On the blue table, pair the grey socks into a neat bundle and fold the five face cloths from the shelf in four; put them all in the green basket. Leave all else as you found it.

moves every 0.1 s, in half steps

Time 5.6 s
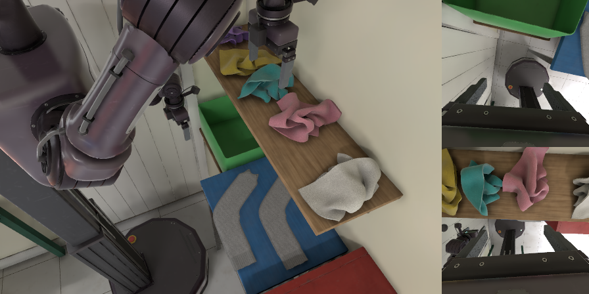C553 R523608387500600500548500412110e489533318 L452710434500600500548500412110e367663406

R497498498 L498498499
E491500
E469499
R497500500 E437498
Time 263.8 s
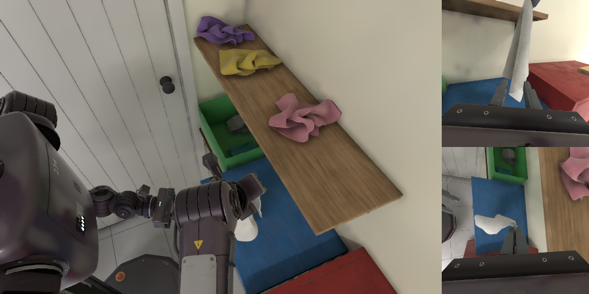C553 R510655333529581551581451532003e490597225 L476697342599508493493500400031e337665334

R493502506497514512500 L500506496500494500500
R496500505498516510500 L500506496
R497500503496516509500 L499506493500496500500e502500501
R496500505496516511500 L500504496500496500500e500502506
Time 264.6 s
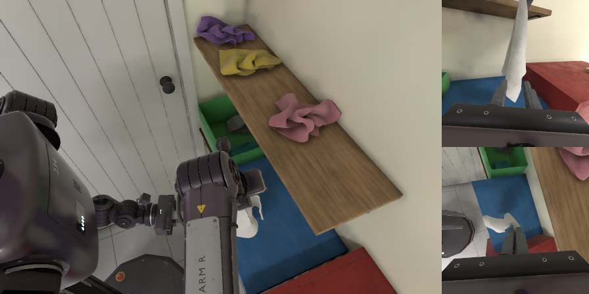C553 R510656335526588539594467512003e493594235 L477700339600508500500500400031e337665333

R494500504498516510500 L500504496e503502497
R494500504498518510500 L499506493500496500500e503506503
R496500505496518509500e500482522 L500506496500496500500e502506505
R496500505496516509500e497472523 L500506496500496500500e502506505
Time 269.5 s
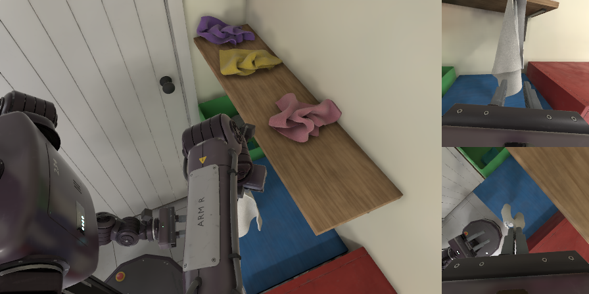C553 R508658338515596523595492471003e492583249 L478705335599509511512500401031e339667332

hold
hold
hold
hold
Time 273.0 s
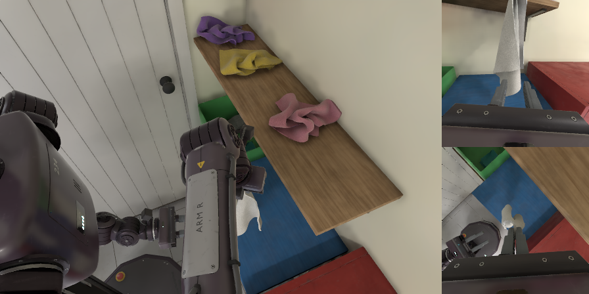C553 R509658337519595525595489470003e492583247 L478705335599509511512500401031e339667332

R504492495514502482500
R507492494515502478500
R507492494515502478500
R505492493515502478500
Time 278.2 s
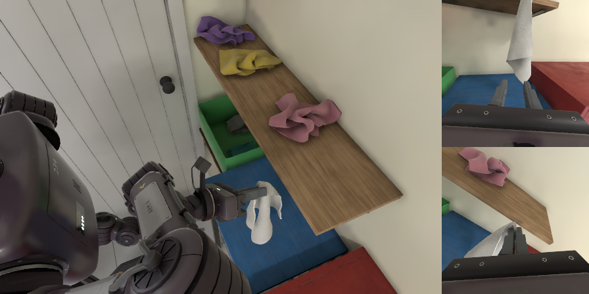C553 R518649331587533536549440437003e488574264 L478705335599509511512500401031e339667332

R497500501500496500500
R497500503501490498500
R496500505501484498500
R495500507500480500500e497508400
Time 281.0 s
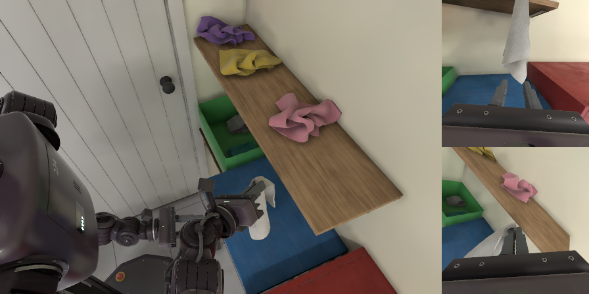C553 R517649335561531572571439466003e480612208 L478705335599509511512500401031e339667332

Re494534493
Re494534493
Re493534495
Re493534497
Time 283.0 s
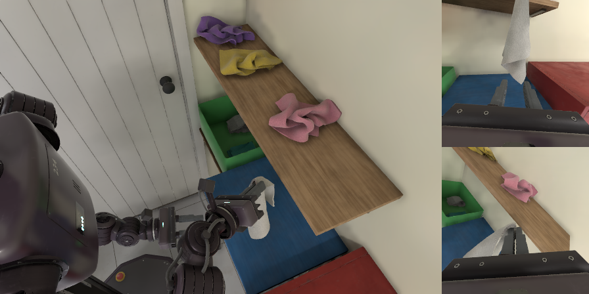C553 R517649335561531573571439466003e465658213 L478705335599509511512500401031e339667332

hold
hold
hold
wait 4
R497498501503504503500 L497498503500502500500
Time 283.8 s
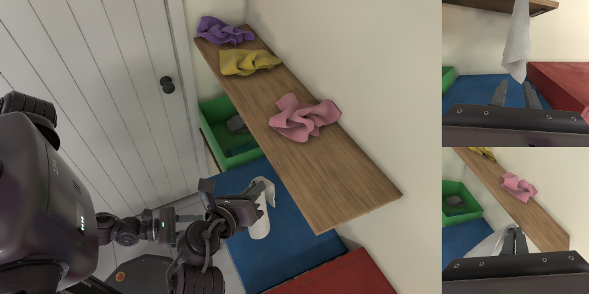C553 R517649335561531573571439466003e465659213 L478705334599509511512500401031e339667332

R496498500508506507500 L496498505500504500500
R494498500511508511500 L494500509501506498500
R494496500514510514500 L494500510500506500500
R494496500517512517500 L496498511500506500500
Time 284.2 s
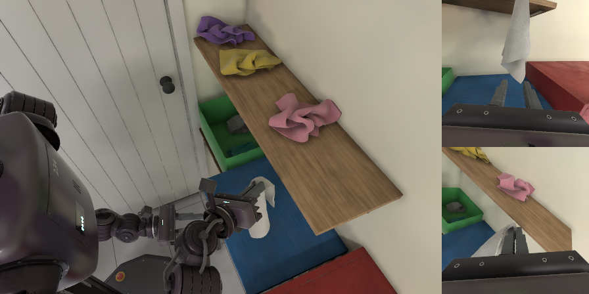C553 R517649335563531571574448457003e464661214 L478705336599509508508500400031e338668335

R496498500517512517500 L496498511500506500500
R496498500515512517500 L496498511498508499500
R494496498515514517500 L496498511498508499500
R494496500517514517500 L496498511500506500500
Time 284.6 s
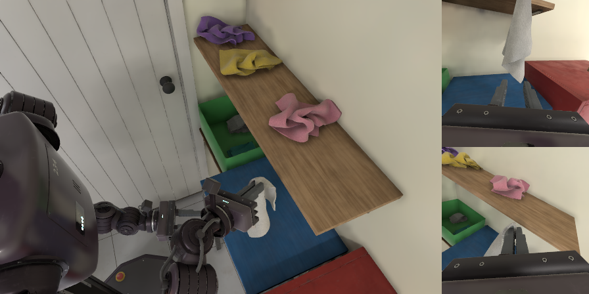C553 R516649335566531568575463445003e462664217 L477705338600509502502499400031e337669339

R494496500517512517500 L495498513501506498500
R494498500515512517500 L496498511501508498500
R494498500515512517500 L497498512500508500500
R496496500515512517500 L497500512500506500500
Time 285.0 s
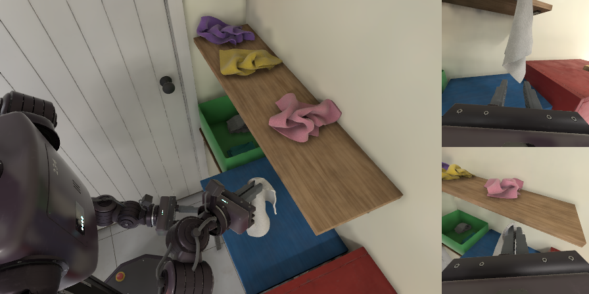C553 R516649334568532566573481434003e460668220 L477705341600508497497500400031e337670344

R496496499517512517500 L496498511500506500500
R494498498517512517500 L496498511500508500500
R494498500515512517500 L497498512500508500500
R494496500515512517500 L497498512500506500500
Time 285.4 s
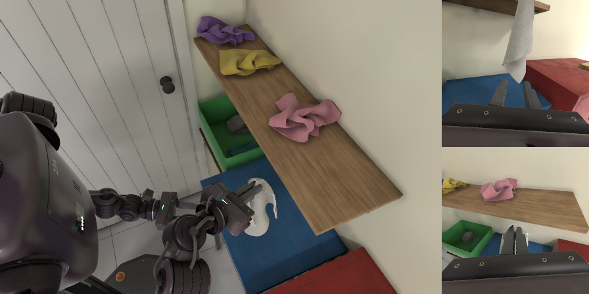C553 R515648334570533564568498427003e458672224 L476705343599508491491500400031e336671348

R494496498517512517500 L497498512500506500500
R494498498517512516500 L497498512500508500500
R496498500517512516500 L497498512500510500500
R496496500517512516500 L497498512500510500500
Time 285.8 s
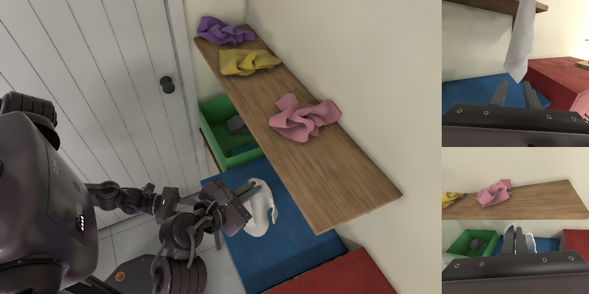C553 R514648334571534562560516422003e454676228 L476704345599509486486500401031e336672353

R494496500518512514500 L499500514500510500500
R494496498518512514500 L499500514500510500500
R496496499516512513500 L499498514500508500500
R496498499510508508500
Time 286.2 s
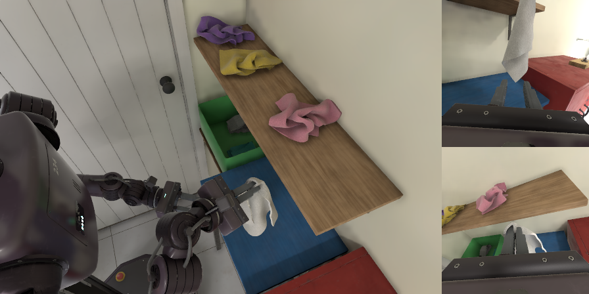C553 R514647334573534560550533420003e453677228 L477704349597509479479500402031e337673359

hold
hold
R498498499
hold
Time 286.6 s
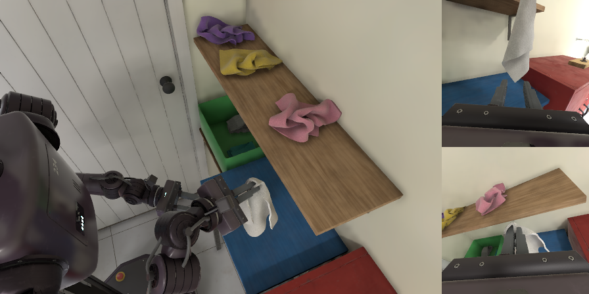C553 R514647333573534559549534420003e453677228 L477704349597509478478500402031e337673360

hold
R496498500507504505500 L498500506501504498500
R496496499515508510500 L498498510501508498500
R496496499518512514500 L501498513500510500500
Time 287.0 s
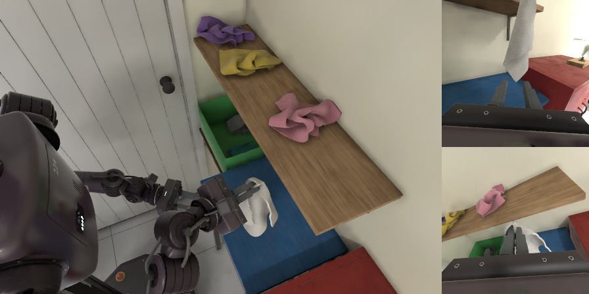C553 R514647333574534559545540420003e453677228 L477704350597508476476500403031e337674362

R494498500517512516500 L501496513500510500500
R494498498517512516500 L500498515500508500500
R496496499518512514500 L501496513500508500500
R496496499518512514500 L502496512500510500500
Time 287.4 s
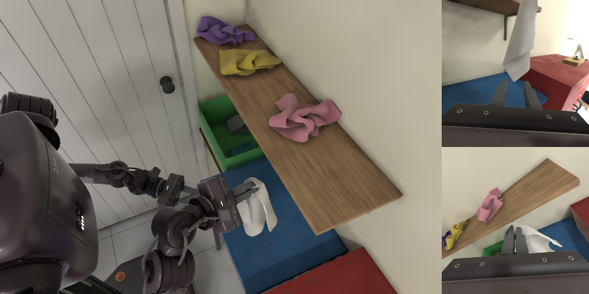C553 R513647333575534557532555423003e454676228 L477704353595509469469500405031e339675368

R496496499518512514500 L503498510500510500500
R494496498518512514500 L503498510500510500500
R494498498518512514500 L503498510500510500500
R494498498519512516500 L503498508500510500500
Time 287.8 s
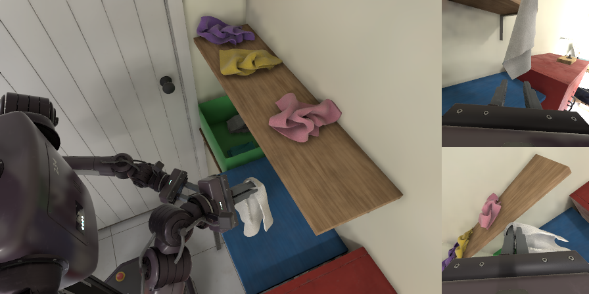C553 R513647333576535554519568429003e459673226 L478704355592509462462500408031e342676374

R497496497518512514500 L504498506500508500500
R494498498518512514500 L503498503501508498500
R497498497519512512500 L503498503501508498500
R496498499521512513500 L505498504500508500500
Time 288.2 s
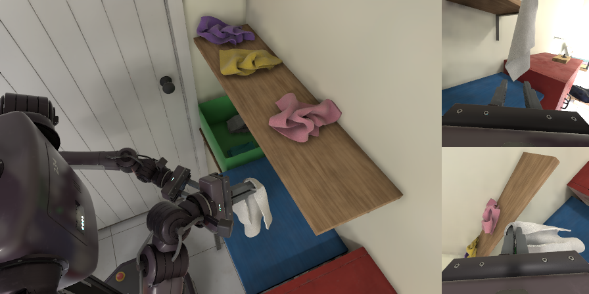C553 R512646333577536553505579439003e463669225 L479704357590508456456500410031e344677379

R496498499520512515500 L504496506500508500500
R494498498520510515500 L504496506500510500500
R494498498519510512500 L504498506500510500500
R494498498519512512500 L505498504500508500500
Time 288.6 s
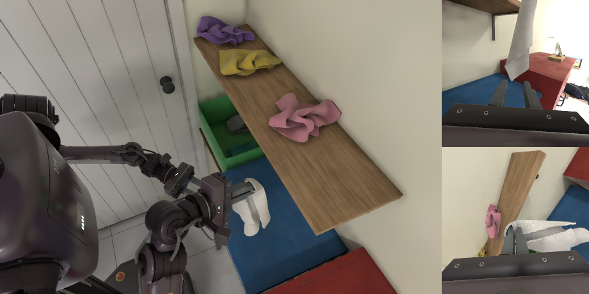C553 R512646332578536551492587452003e467666224 L481703358586508450450500413031e348678384

R496498499518512514500 L506498502500508500500
R494498498520512515500 L506498502500508500500
R494498498521512513500 L505496504500508500500
R494498498517512511500 L506496502500508500500
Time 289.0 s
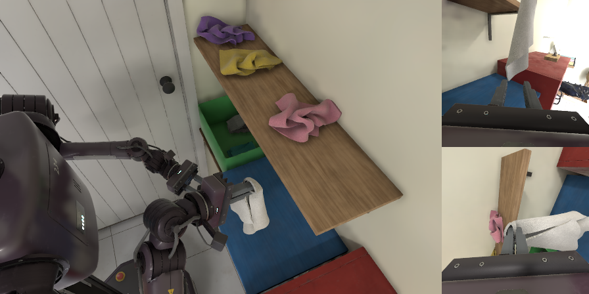C553 R512646332579536550479592466003e473660223 L482703359583508445445500417031e351678388

R494500498514510512500 L504498501500508500500
R496498499513508510500 L502498501500506500500
R496500500510506506500 L503498499500504500500
R496498499
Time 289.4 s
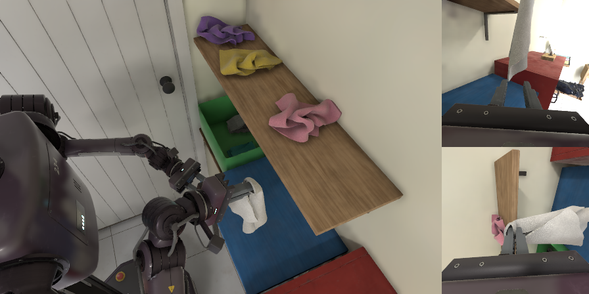C553 R511646332579537548471593477003e476656223 L484703359581508441441500419031e354678390

R496498499502500501500
R496498499502500501500
hold
hold
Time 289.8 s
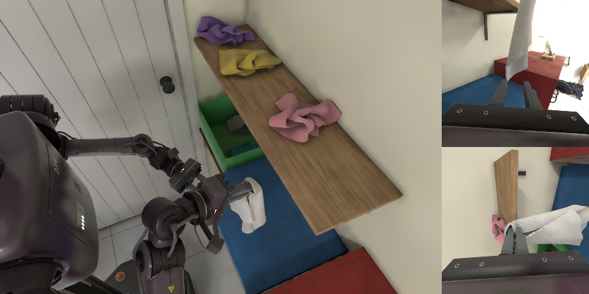C553 R511646332579537548470593478003e476657223 L484703359580508441441500419031e355678390

hold
hold
L498498499
hold
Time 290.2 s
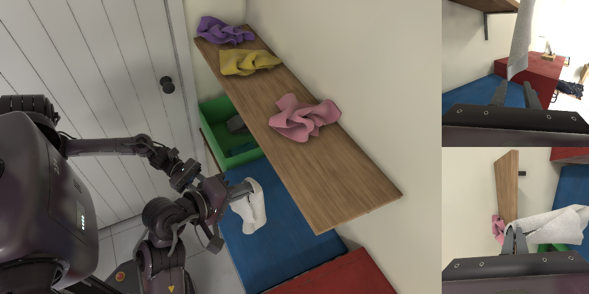C553 R511646332579537548470593478003e476657223 L484703359580508441441500419031e355678390

hold
hold
hold
hold
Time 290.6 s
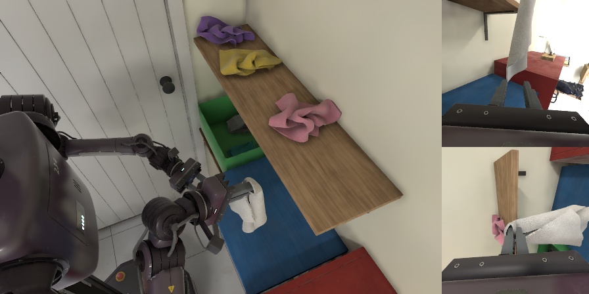C553 R511646332579537548470593478003e476657223 L484703359580508441441500419031e355678390

hold
hold
hold
hold
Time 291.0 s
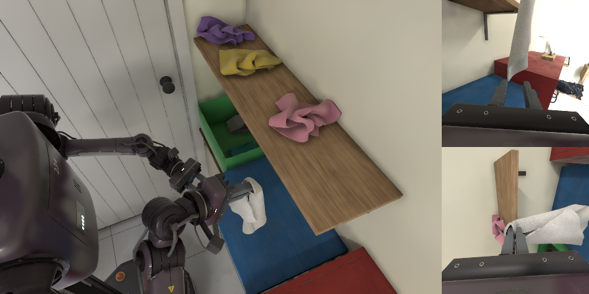C553 R511646332579537548470593478003e476657223 L484703359580508441441500419031e355678390

hold
hold
hold
hold
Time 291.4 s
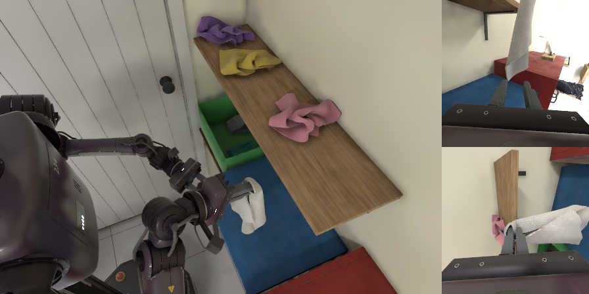C553 R511646332579537548470593478003e476657223 L484703359580508441441500419031e355678390

hold
hold
hold
hold
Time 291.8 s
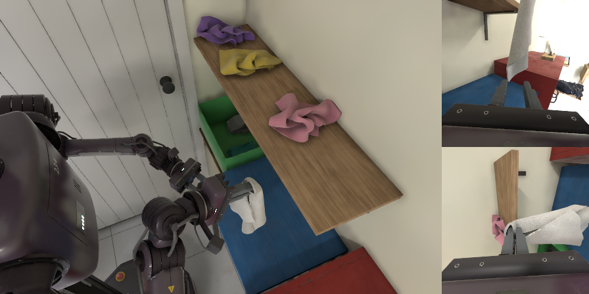C553 R511646332579537548470593478003e476657223 L484703359580508441441500419031e355678390

hold
hold
hold
hold
hold
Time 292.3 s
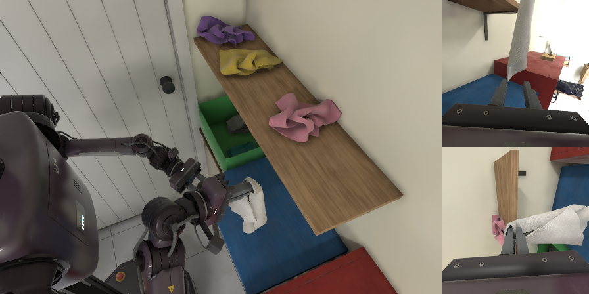C553 R511646332579537548470593478003e476657223 L484703359580508441441500419031e355678390

hold
hold
hold
hold
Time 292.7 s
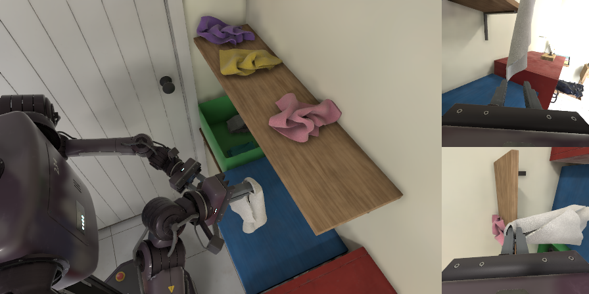C553 R511646332579537548470593478003e476657223 L484703359580508441441500419031e355678390

hold
hold
hold
hold
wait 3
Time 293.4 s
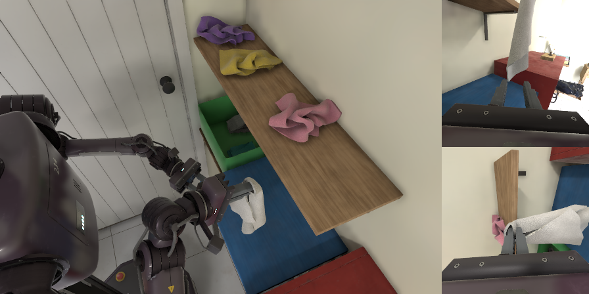C553 R511646332579537548470593478003e476657223 L484703359580508441441500419031e355678390

hold
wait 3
R496500499
hold
Re497496497 L498500499
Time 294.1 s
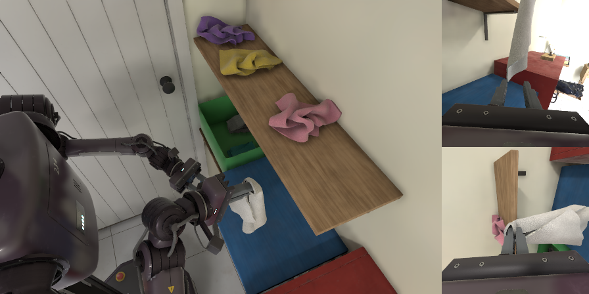C553 R511646332579537548470593478003e476657223 L484703359580508441441500419031e355678390

Re498488495
Re502480494
Re505474493 Le507490499
R496500500e508466490 Le509488499
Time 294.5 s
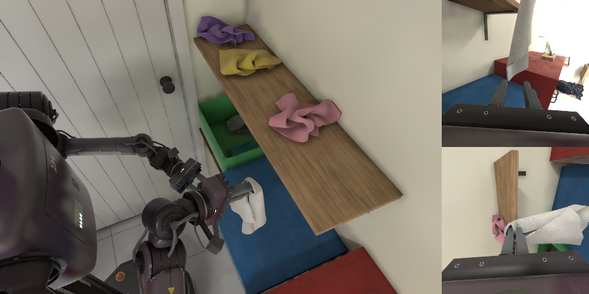C553 R511646332579537548470593478003e477652221 L484703359580508441441500419031e355676390

Re510458491 Le509486499
Re512452492 Le509484499
Re516446493 Le511482500
Re519440497 Le511480500
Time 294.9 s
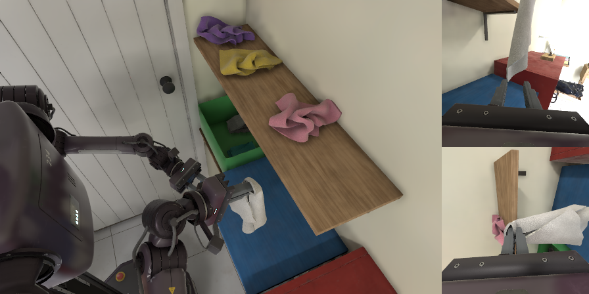C553 R511646332579537548470593478003e480640219 L484703359580508441441500419031e356673390

Re520434497 Le511480500
Re523430503 Le511480500
Re524432510 Le513478501
Re523436513 Le513478501
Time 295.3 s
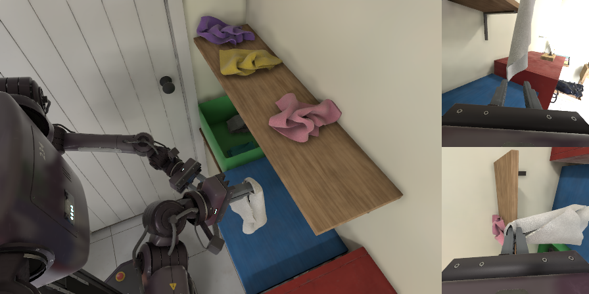C553 R511646332579537548470593478003e485624220 L484703359580508441441500419031e358668390

Re521440517 Le513480501
Re520448521 Le512480498
Re517456522 Le513480501
Re515462521 Le513482501
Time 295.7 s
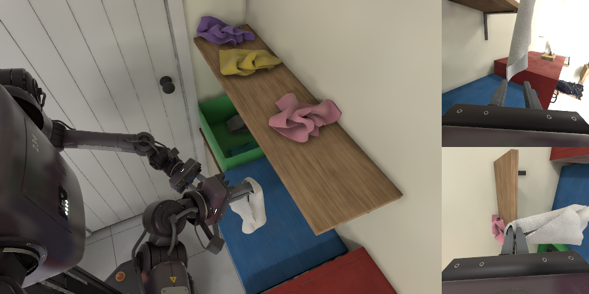C553 R511646332579537548470593478003e490612224 L484703359580508441441500419031e360663390

R496500499e513468520 Le513484501
Re510474519 Le513486501
Re509480516 Le511486500
Re507486516
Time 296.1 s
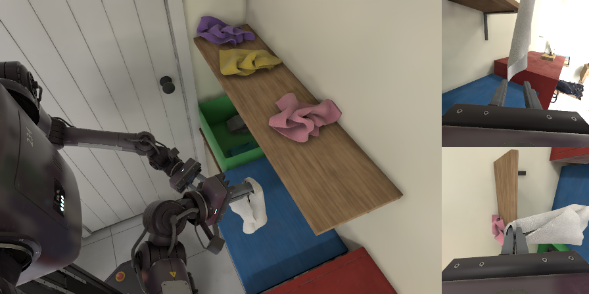C553 R511646332579537548470593478003e492605228 L484703359580508441441500419031e361660390

hold
Re503494508 L498496499
hold
hold
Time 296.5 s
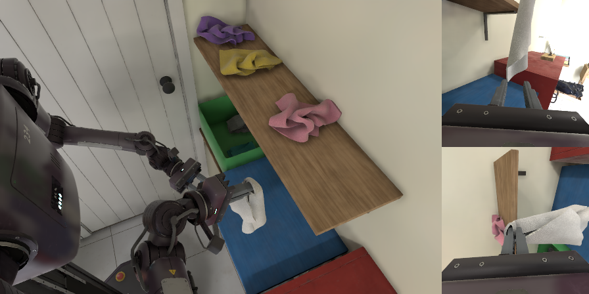C553 R511646332579537548470593478003e493603230 L484703359580508441441500419031e362658389

L498500499
hold
hold
hold
hold
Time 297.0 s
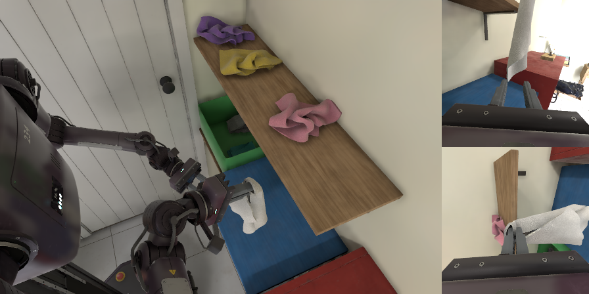C553 R511646332579537548470593478003e493603230 L484703359580508441441500419031e362658389

R493500501499500504500 L497500501
R490504503496502509500 L496504500
R489508500496502511500 L494506500501502498500
R489508500494500510500 L493506501
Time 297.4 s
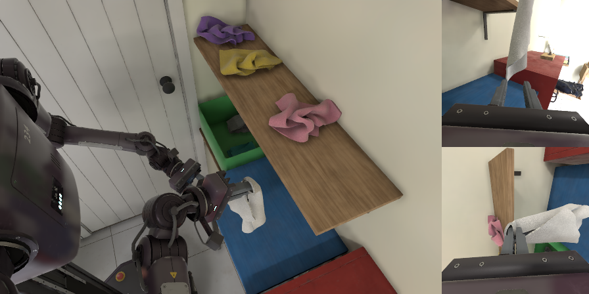C553 R511647333577544546464590475003e489610224 L483704360580508441440500420031e362658390

R489508500494500510500e445586469 L495504502500500500500
R491510501493502512500e441594485 L495506502
R493508501493502512500e435602500 L495508502
R494508500493504512500e431604516 L495508502
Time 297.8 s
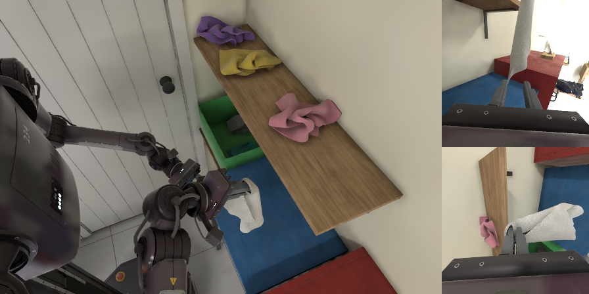C553 R509649333573553542456585471003e476630220 L482706360580508441441500420031e363658390

R492510499492504514500e426604535 L493508501
R494512500491504516500e424598549 L492508503
R491514501491504518500e433580559 L492510503
R491510501489504517500e449558562 L492510503
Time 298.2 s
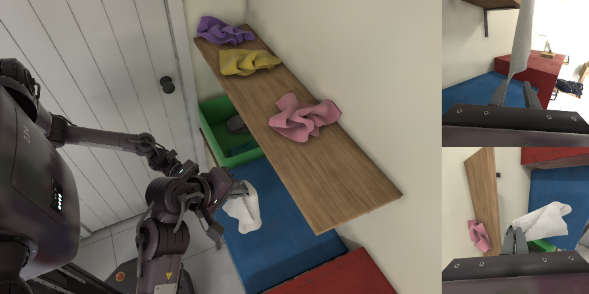C553 R508652333567565537445576466003e460650229 L481708361580508441441500420031e363658391

R491512501488504519500e460546562 L495510502
R491512501490504520500e467536560 L495510502
R489512500491504518500e475528557 L495510502
R489512500489504517500e483520553 L492510503
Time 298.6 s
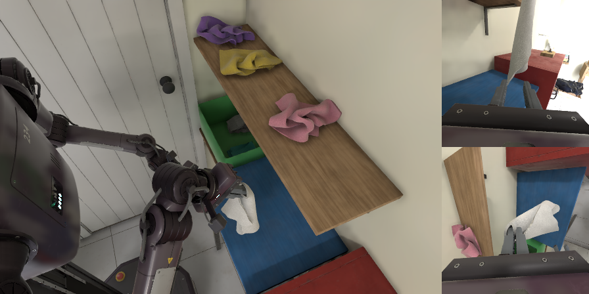C553 R506655334558576529434565462003e453659241 L480710362580508441441500420031e363658391

R489510500488504519500e489516554 L492510503
R491510501490504520500e492512553 L493510501
R488510502491504518500e494510547 L493510501
R489510500489504517500e497506544 L493510501
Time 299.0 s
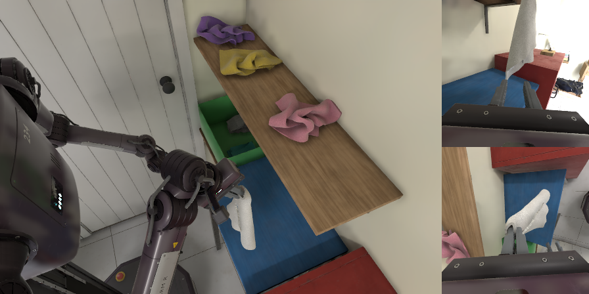C553 R504658334547586521424552460003e450661252 L479713363580508441441500420031e364658391

R492508499489504517500e499502540 L493508501502500501500
R492508499492502514500e499500534 L496508500
R492506499496502511500 L496506500
R494504498497502507500 L496502499
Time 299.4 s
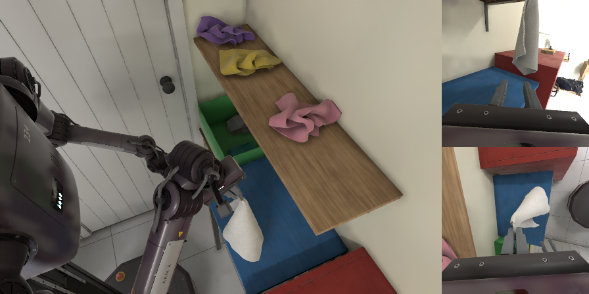C553 R503660335539591516419542459003e450662259 L478715364580509441441500420031e364658392

R497500497 L496500499
R497498497499500502500
hold
hold
